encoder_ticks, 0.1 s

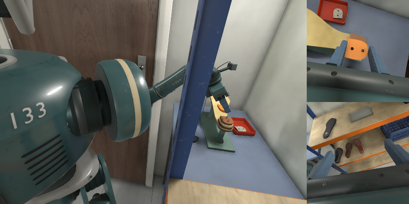R joints 93 112 -50 135 -41 57 -12, 300 -263 393, 61 66 -43, 72 -69 -5, 110. L joints -52 25 106 125 -115 99 10, 47 640 196, 33 51 -79, 83 -55 -1, 46. Torso joints 388. Base. Camera 347 116 496, -73 46 -50, 49 87 7
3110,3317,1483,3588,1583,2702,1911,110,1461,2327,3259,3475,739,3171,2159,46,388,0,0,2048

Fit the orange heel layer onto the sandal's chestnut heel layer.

3110,3317,1482,3588,1583,2701,1911,110,1464,2301,3266,3475,769,3166,2106,36,388,0,0,2048
